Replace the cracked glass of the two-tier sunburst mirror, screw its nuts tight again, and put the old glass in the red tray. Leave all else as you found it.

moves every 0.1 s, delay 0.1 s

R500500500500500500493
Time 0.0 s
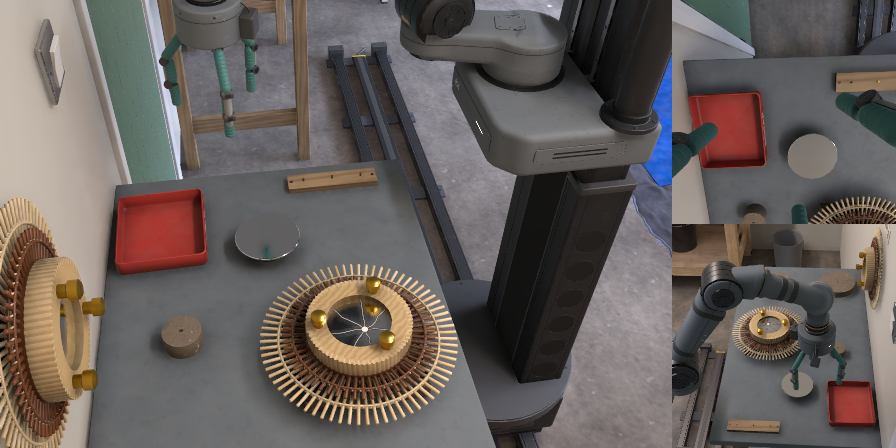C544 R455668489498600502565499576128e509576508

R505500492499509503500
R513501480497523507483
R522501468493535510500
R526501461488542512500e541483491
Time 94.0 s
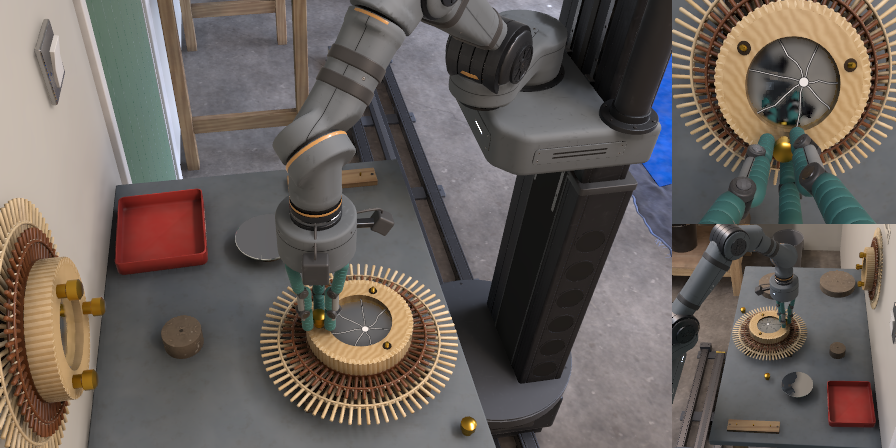C544 R496698406501600500592499460020e526589443

R500500500500440500500
R500500500500440500500
R500500500500440500500
R500500500500439500500
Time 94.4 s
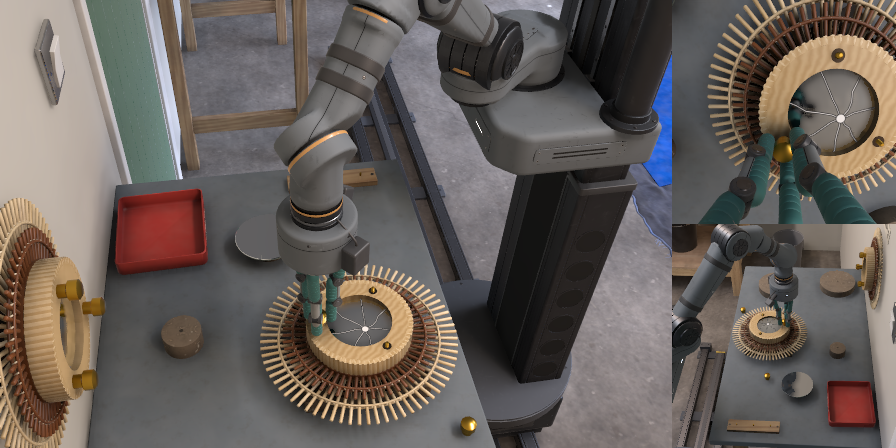C544 R496697406500600500589500546020e524589444

R500500500500439501500
R500500500500440501500
R500500500500445500510
R500500500500466500507
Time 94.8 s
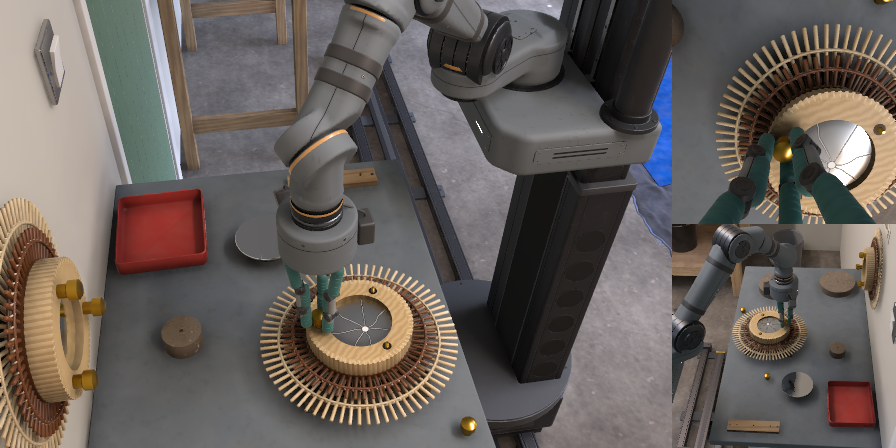C544 R496697406500600500519500598020e523589446

R500500500500487501500
hold
hold
hold
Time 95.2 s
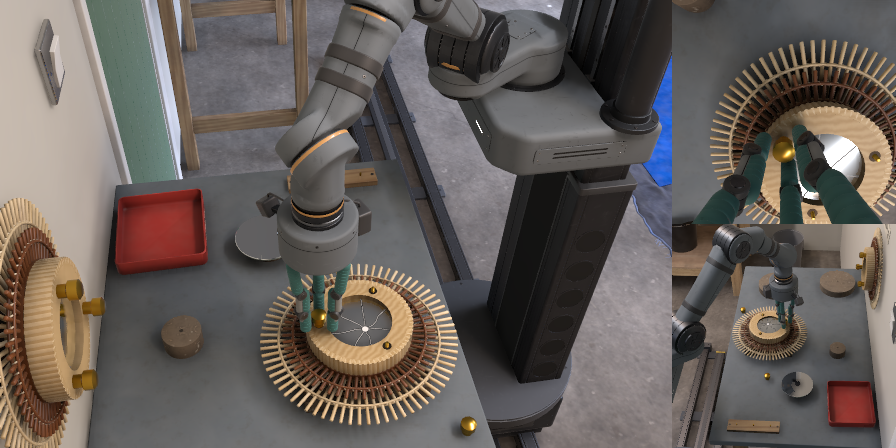C544 R496697406500600500498500600027e522589446

R500500500500525499500
R500500500500550499500
R500500500500559500500
R500500500500561500500
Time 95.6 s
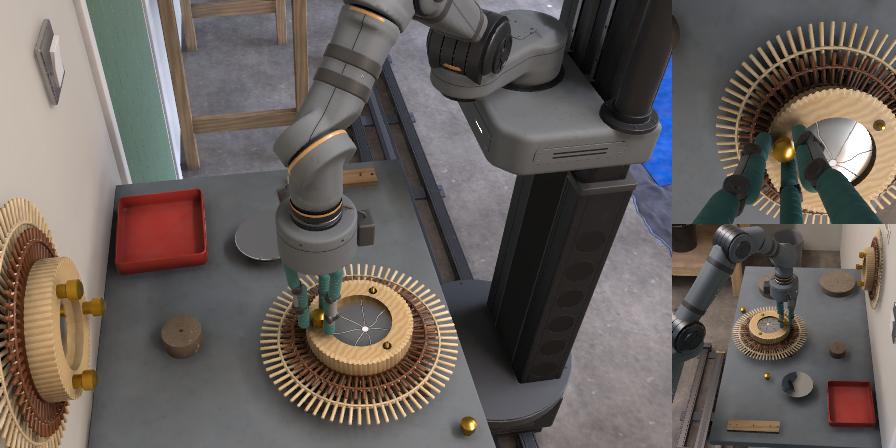C544 R496697406500600500544500590027e522589446

R500500500500560500500
R500500500500560500500
R500500500500560500500
R500500500500559500500e506500495
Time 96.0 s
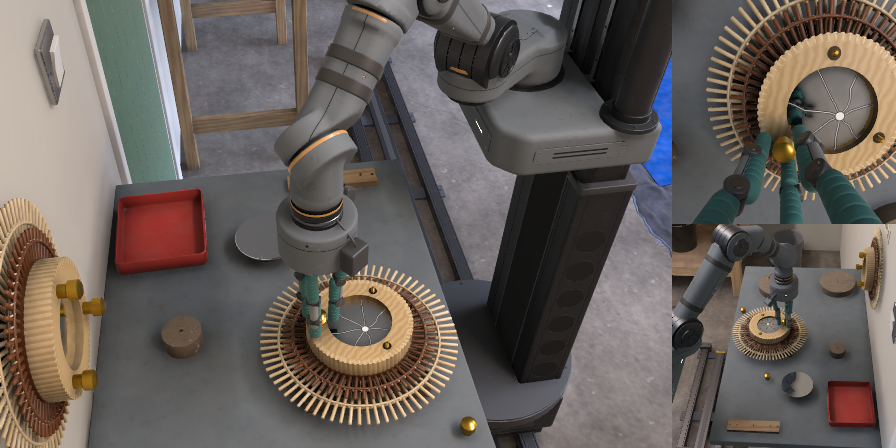C544 R496697405500600500598500522027e524589445

R500500500500560500500
R500500500500561500500
R500500500500559500500
R500500500500560500500
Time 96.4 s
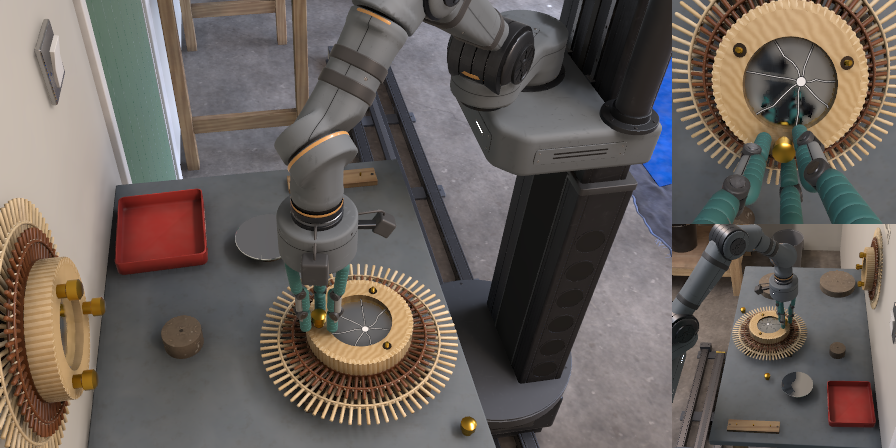C544 R496697406500600500578500437027e526589443

R500500500500560500500
R500500500500560500500
R500500500500561500500
R500500500500560500500
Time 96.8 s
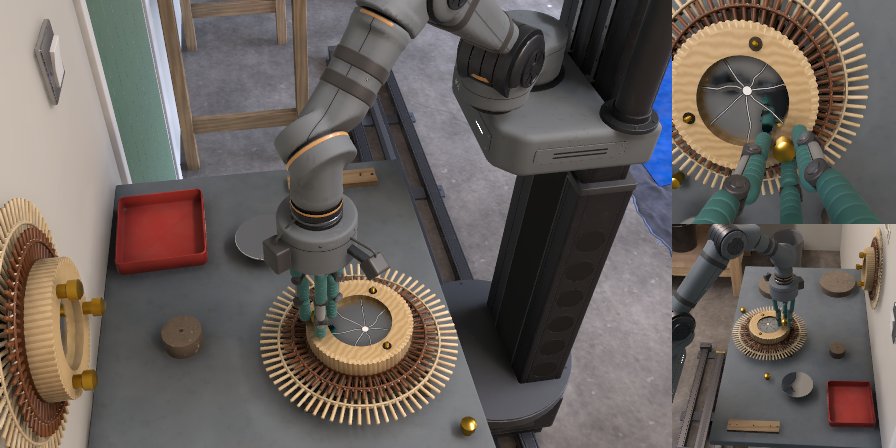C544 R496697405500600500500500400027e527589442

R500500500500560500500
R500500500500559500500
R500500500500560500500
R500500500500560500500
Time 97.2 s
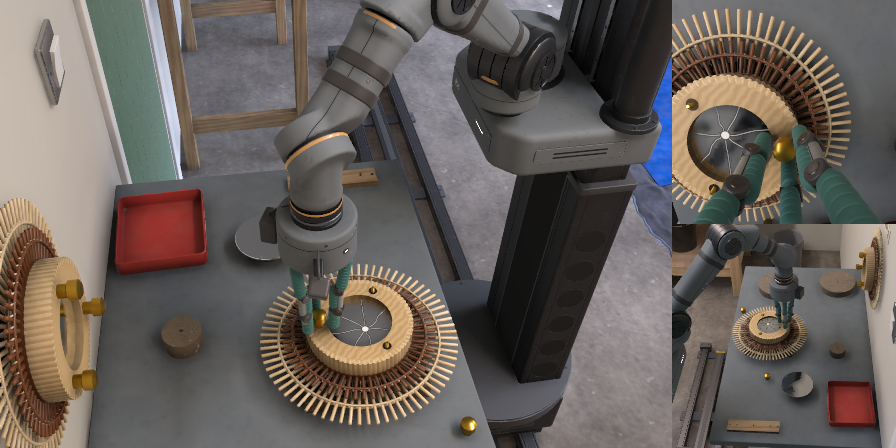C544 R496698406500600500422500438027e529590441

R500500500500560500500e508506497
R500500500500560500500
R501500500501559500500
R500500500501556500487
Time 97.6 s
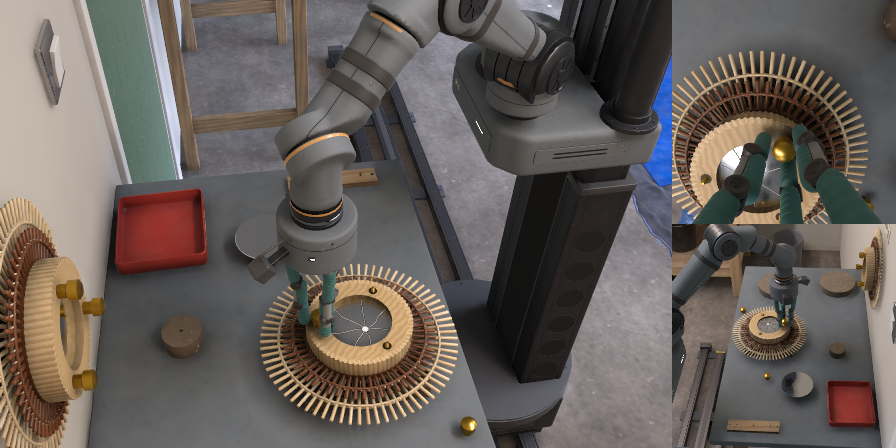C544 R496697405500600499402500522027e532592440

R499500500500535501500
R500500500500512501500
R500500500500502500500
hold
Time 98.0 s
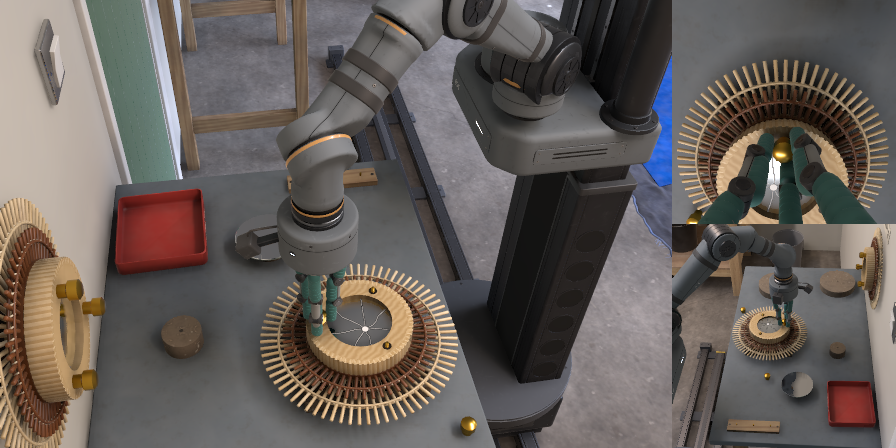C544 R496698405500600500420500561021e533593440

hold
R500500500500499500490
hold
R500500500500500500500
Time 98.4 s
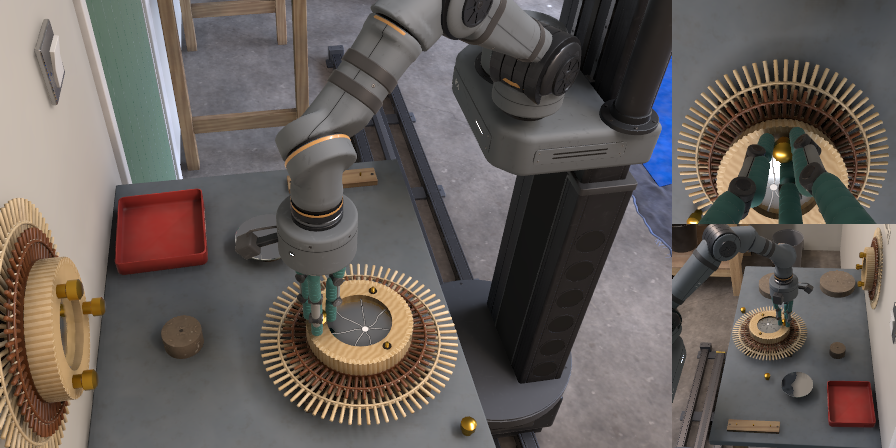C544 R496698405500600500420500560020e533593440

hold
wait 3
R500500500500475500500
R500499500500450500500
R500500500500441500500
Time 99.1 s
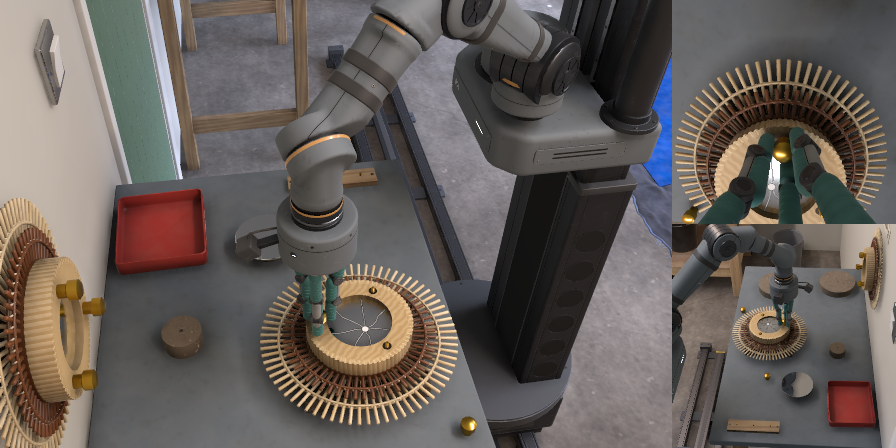C544 R496698405500600500413500549020e533593440

R500500500500441500500
R500500500500440500500
R500500500500440500500
R500500500500440500500
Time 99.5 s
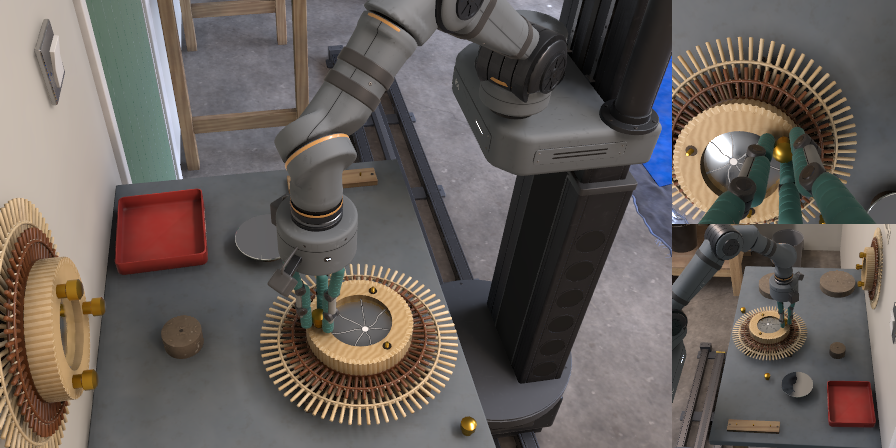C544 R496698405500600500407500463020e531591441

R500500500500439500500
R500500500500440500500
R500500500500440500500
R500500500500440500500
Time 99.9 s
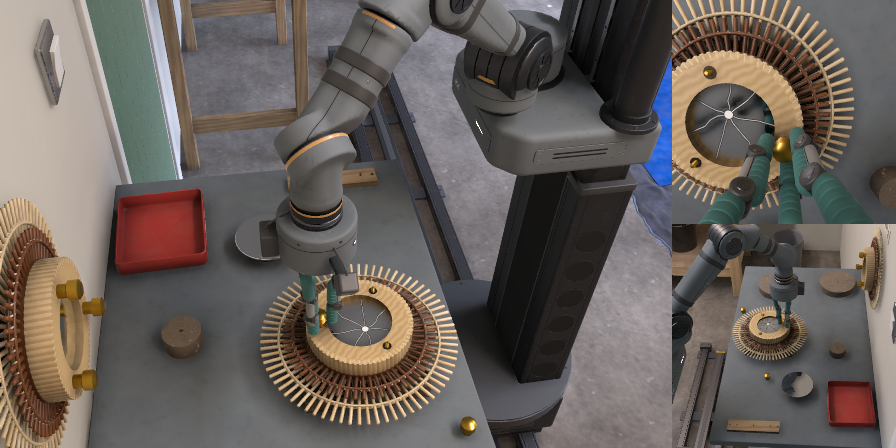C544 R496698405500600500471500404020e528590442

R500500500500440500500
R500500500500439500500
R500500500500440500500
R500500500500440500500
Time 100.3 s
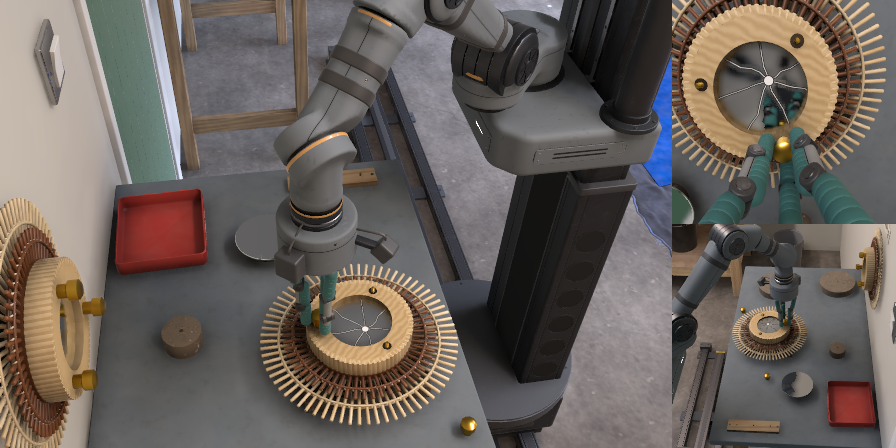C544 R496697405500600500557500418020e526589443

R500500500500441500500
R500500500500441500500
R500500500500441500500
R500500500500440500500
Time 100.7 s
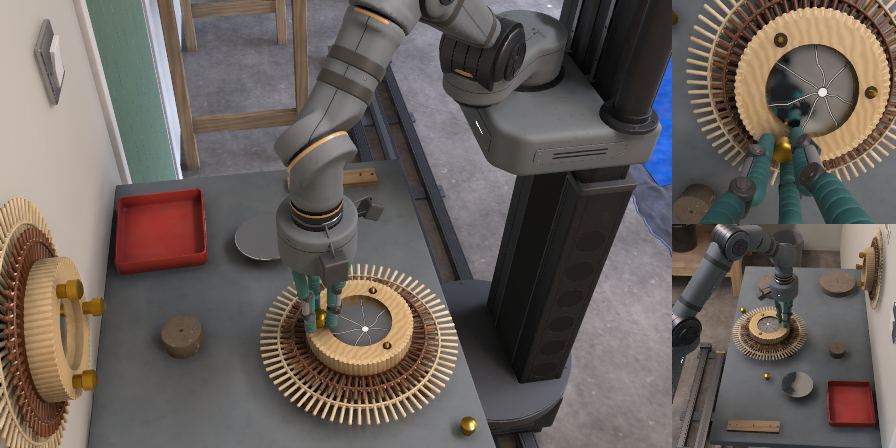C544 R496697405500600500598500482020e524589444

R500500500500440500500e499500501
R500500500500440500500
R500500500500441500500
R500500500500440500500
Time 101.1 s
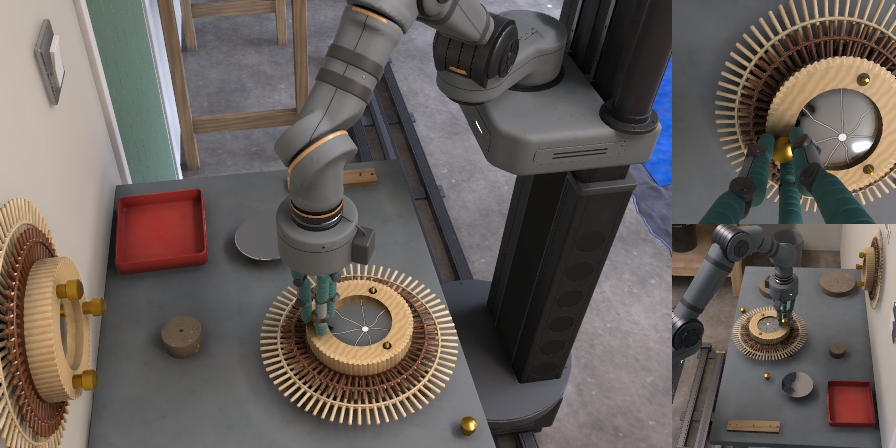C544 R496697405500600500568500573020e524589445

R500499500500444500500
R500496500500465500500
R500493500500487500500
hold
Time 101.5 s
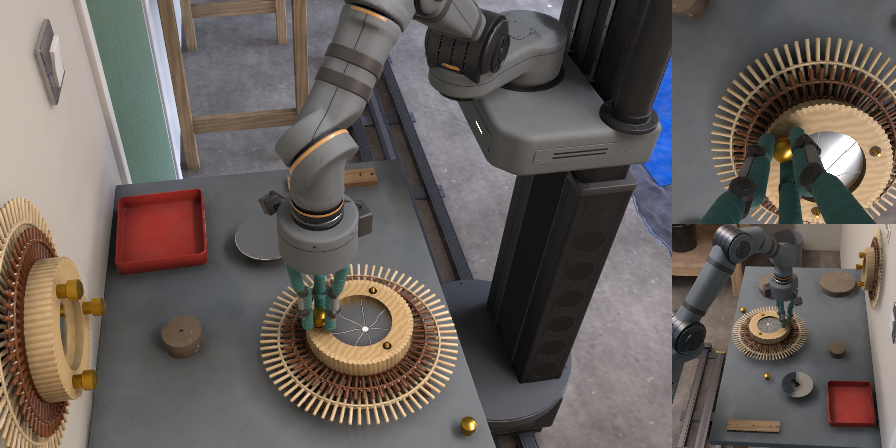C544 R496697406500600500501500600020e523589447

R500498500
hold
hold
R494491505500522500500
R488484512500544500500
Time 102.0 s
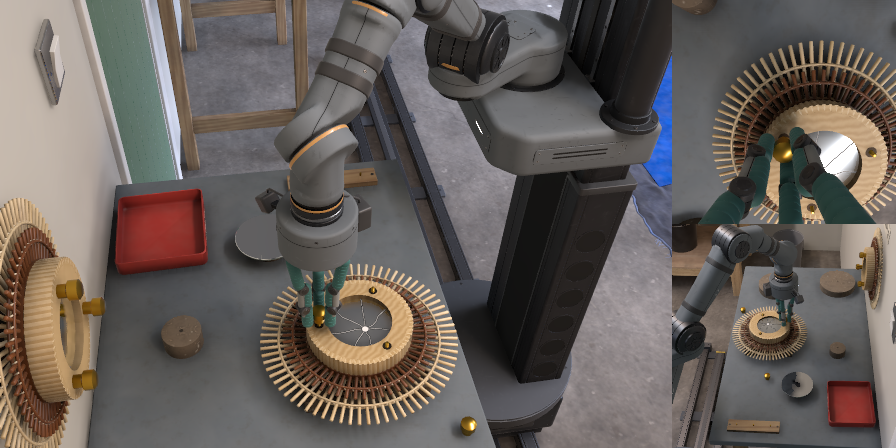C544 R496695406500600500499500600020e523589447

R483486518500553500500
R480493521500556500500
R478498522500557500500
R478501522500556500500
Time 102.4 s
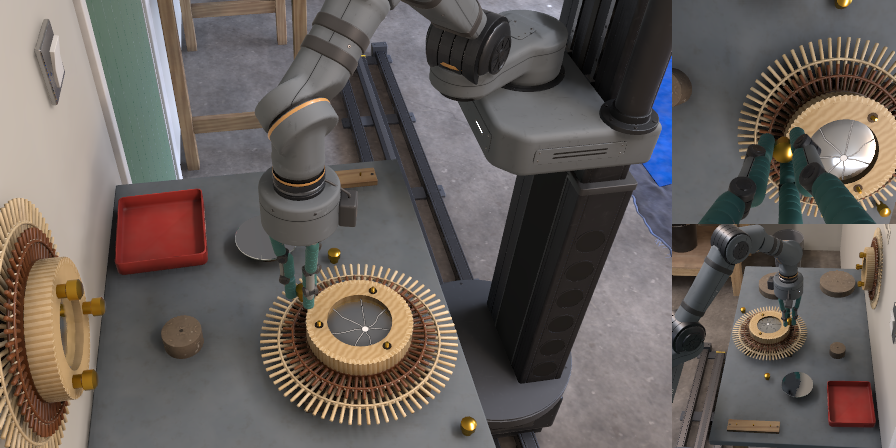C544 R490690412500600500566500575020e521586452

R478504523500556500500
R479506522500556500500e491502506
R479509521500557500500
R481513520501557501500
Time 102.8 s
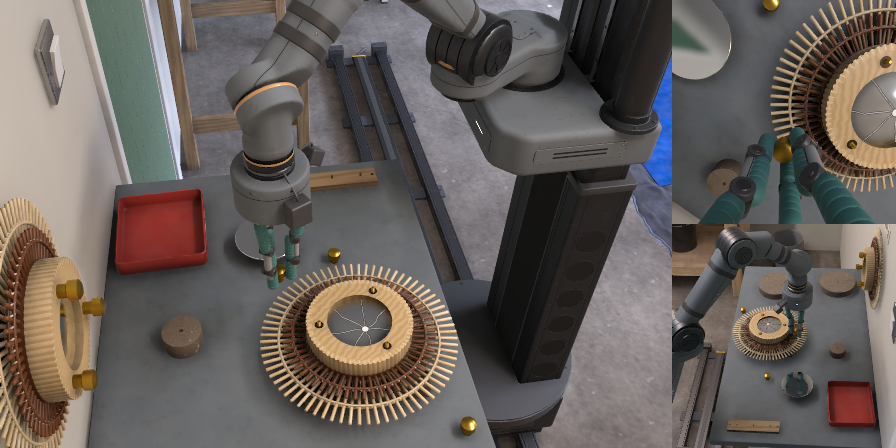C544 R480692422501600500600499500020e516586456

R482518518501556501500
R484522517500554500500
R486529514499543500500
R488536512500530501500
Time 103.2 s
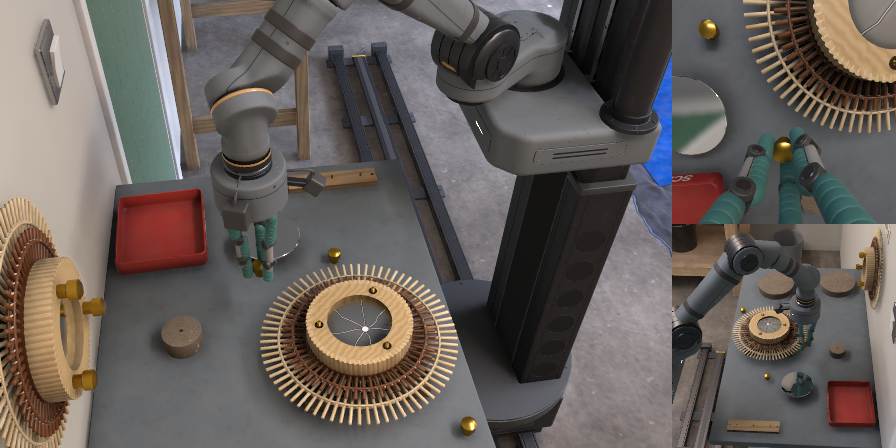C544 R473699431501600500567500426020e511590458

R493538508500516501500
R496535504
R499525501
R499513500
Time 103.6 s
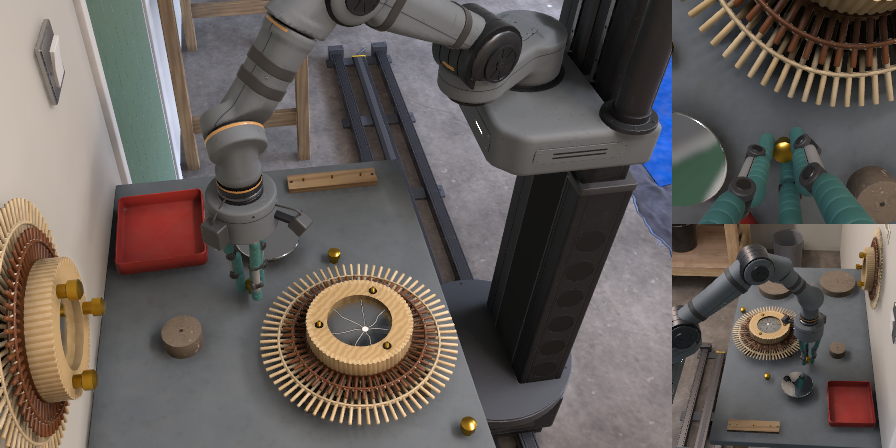C544 R469715434501600500543500410020e504599456

R500505500
hold
hold
R500500500500501500514
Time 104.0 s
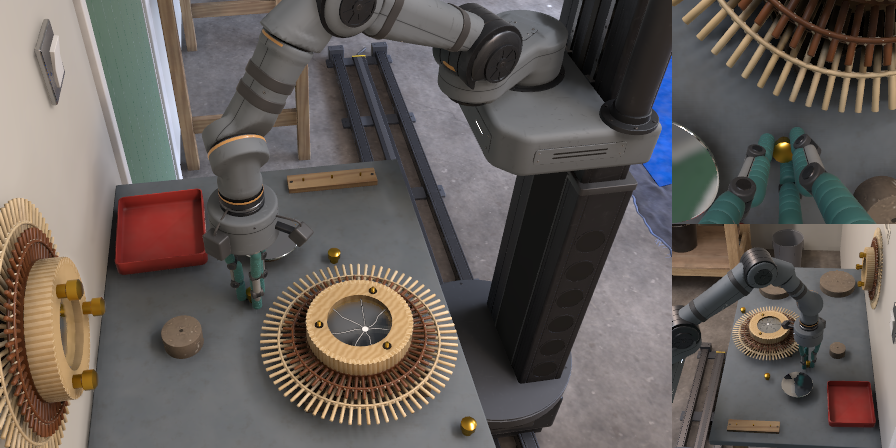C544 R469719434500600500543500410020e502601456

hold
R500500500500500500500
hold
hold
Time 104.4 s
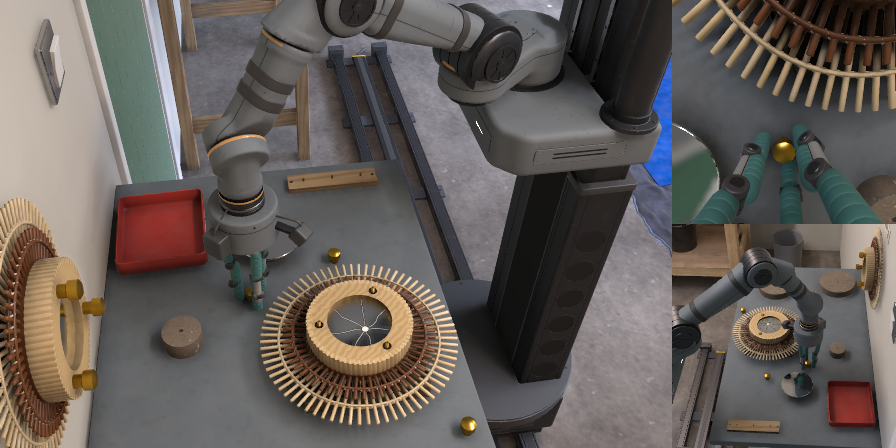C544 R469719434500600500543500410032e502601456

hold
R500498500
R500489500
R501478499500501500505
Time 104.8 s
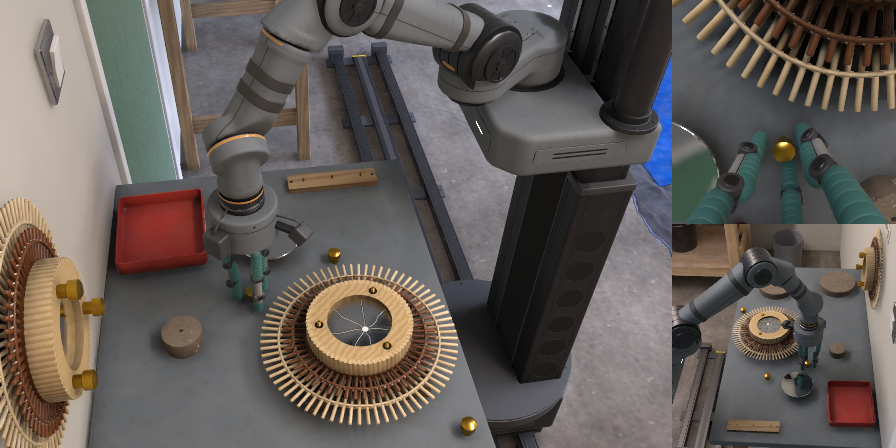C544 R469718434500600500543500410034e502601456

R503467498500509500500
R506460495500518500510
R513456486500524499500
R521459477500526499506
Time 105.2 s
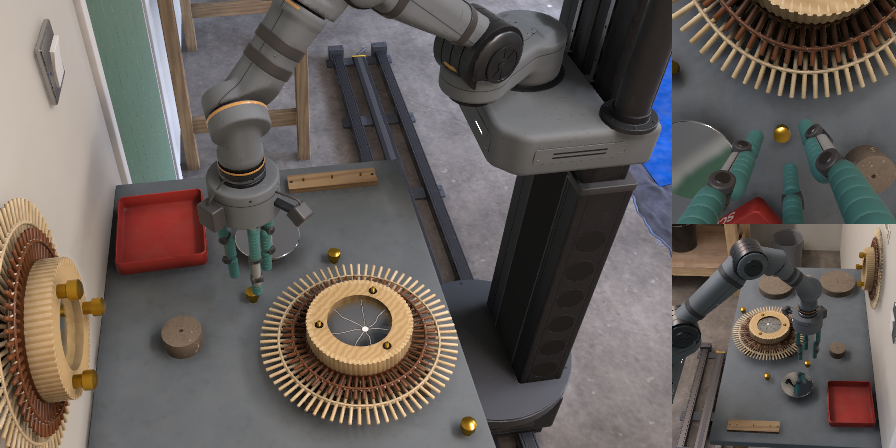C544 R470705433499600499530500405044e508592458

R529469468501527499500
R534480462501527500508
R536490460500526500500
R533496462500523500500
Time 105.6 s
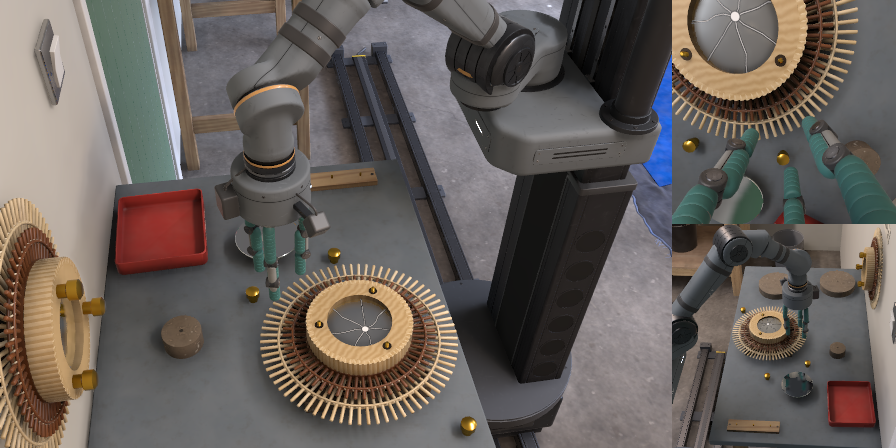C544 R483691418500600500486500401055e520586453

R528500469500518499500
R522501475500512499500
R512503487500506500500
R505505496
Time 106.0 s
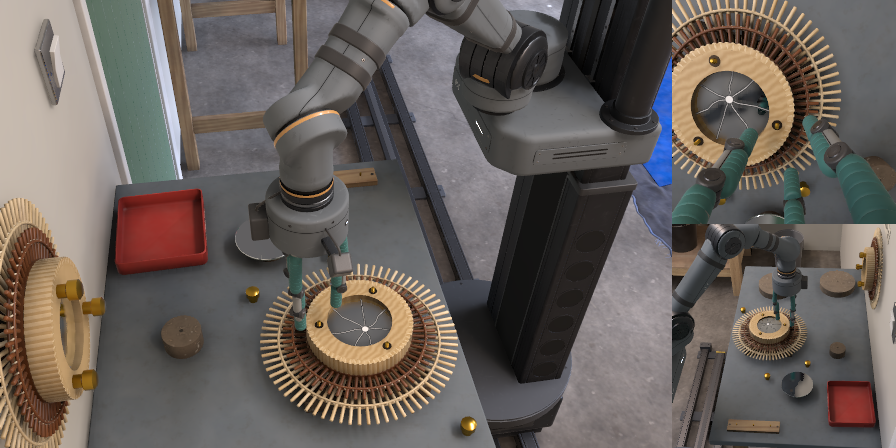C544 R494690405500600500463500407055e528588444

hold
R499501500
hold
hold
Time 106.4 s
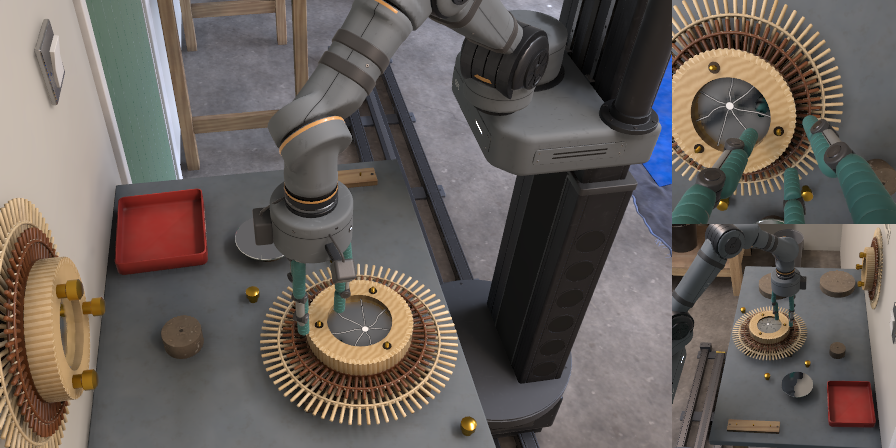C544 R495692405500600500463500407055e529588443

R500510500
R500520500
R500522500
R500518500
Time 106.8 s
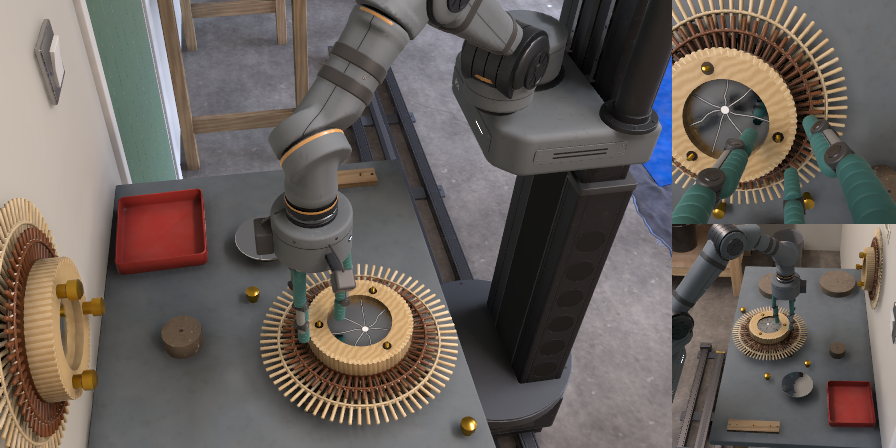C544 R495697405500600500463500407055e528590442

R501511500
hold
hold
R499500500499499500475
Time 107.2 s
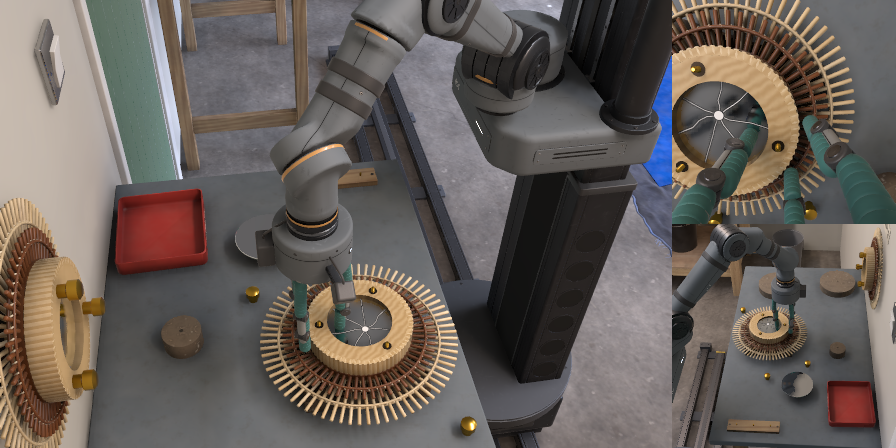C544 R495701405500600500463500407056e527592440

hold
R500500500500500500500
hold
hold
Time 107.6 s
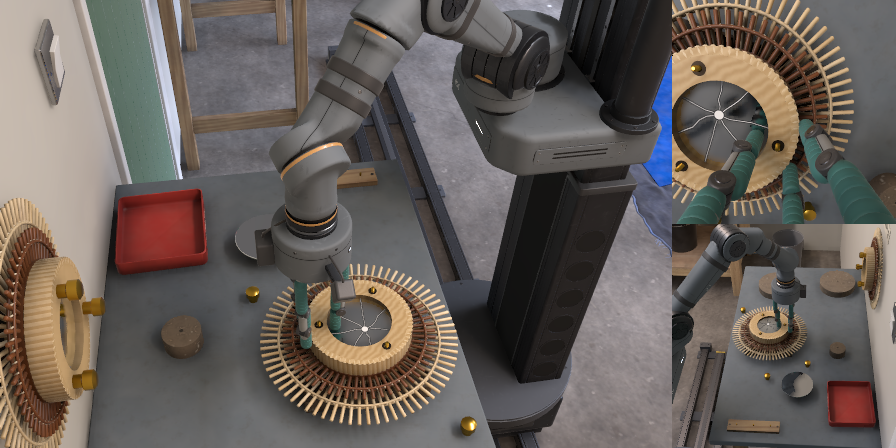C544 R495701405500600500463500407040e526592441

hold
hold
hold
R500500500500500500490
hold
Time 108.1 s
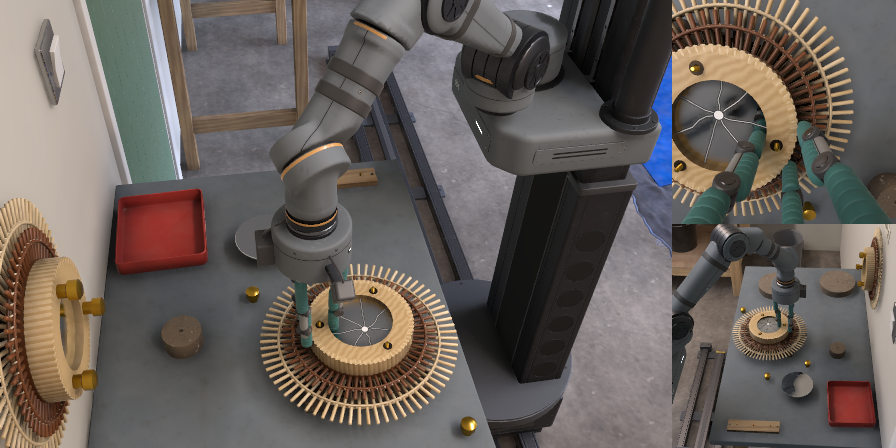C544 R495701405500600500463500407038e527592441

hold
hold
hold
R500494500
R500487500
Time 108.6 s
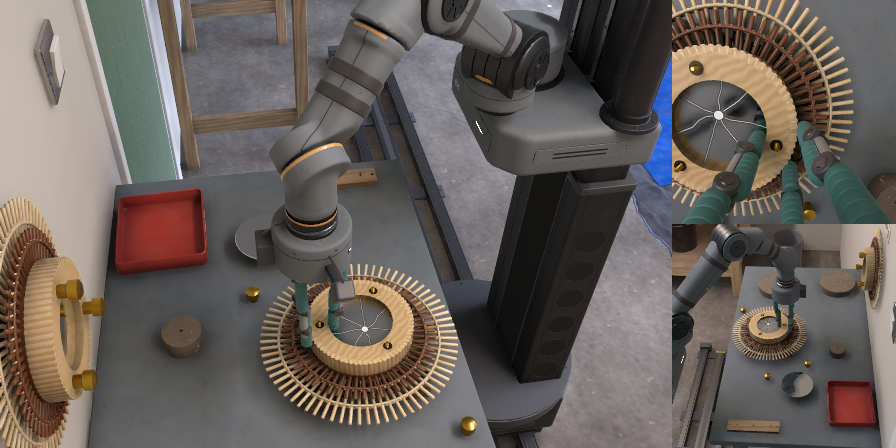C544 R495701405500600500463500407038e527592441

R500476500
R501469504
R501473520e510482517
R502484539
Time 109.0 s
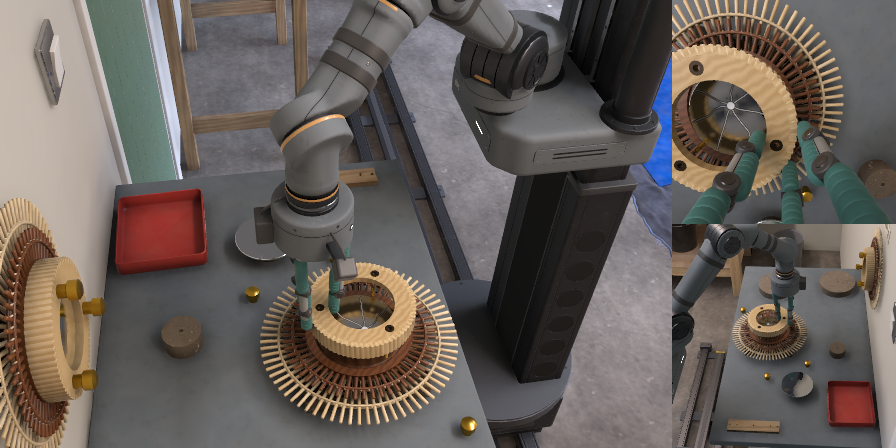C544 R495690406499600499464499407038e529587444

R504493550
R503498553
R503500554
R503502555
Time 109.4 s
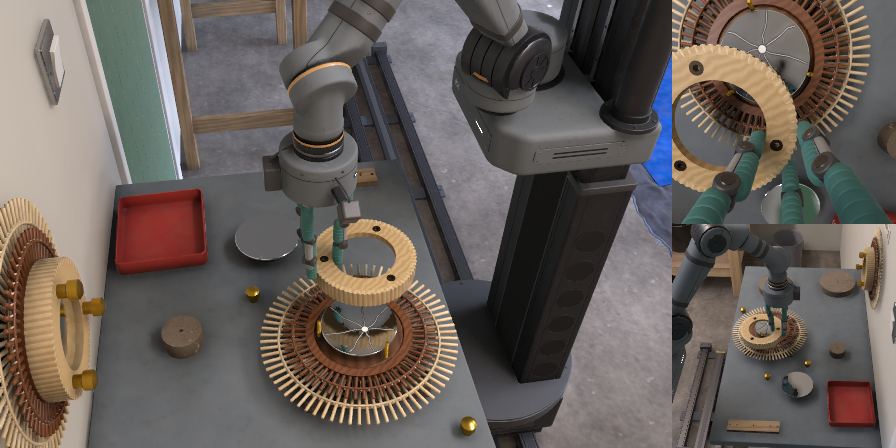C544 R496687428499600499463499407038e533578456

R504503554
R503505554
R503509553
R503512552
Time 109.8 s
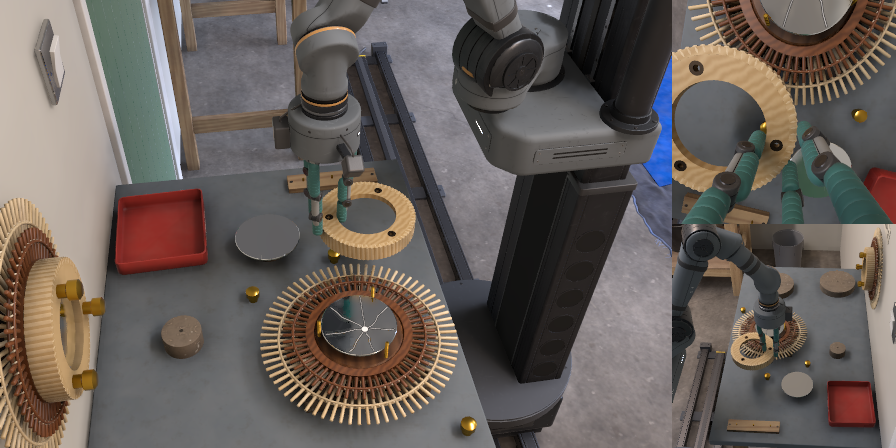C544 R498689451499600499463499407038e535573469

R503518549
R503525545
R502533534e475514507
R502538522e474523500
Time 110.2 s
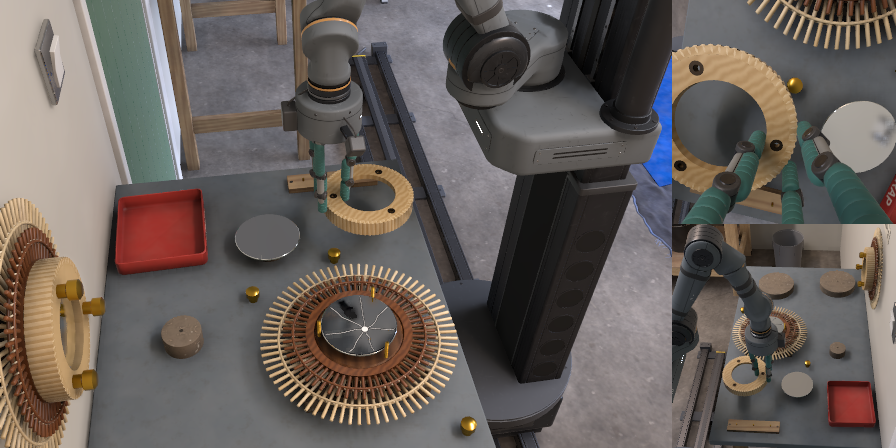C544 R500699472500600499463499407038e529572478

R502536510e477525497
R501530503e482522496
R500520500e490515496
R499511499e497510497
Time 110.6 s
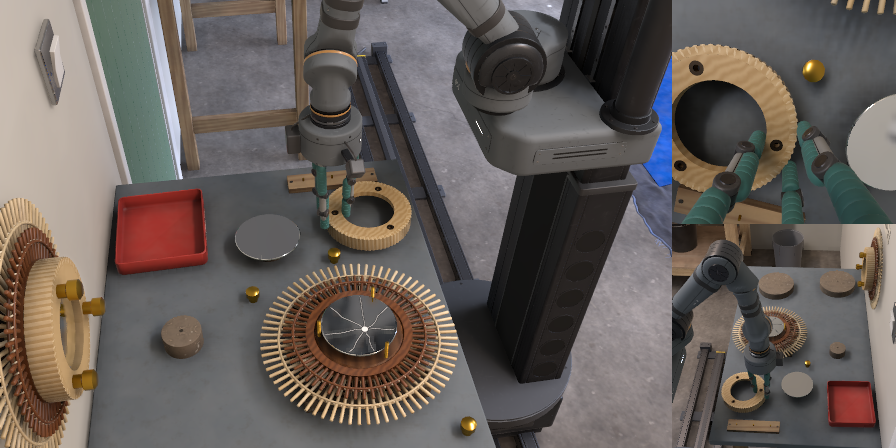C544 R500713476500600499463500407038e519582478

R500505499e500506498
Re500502499
R500500500
hold
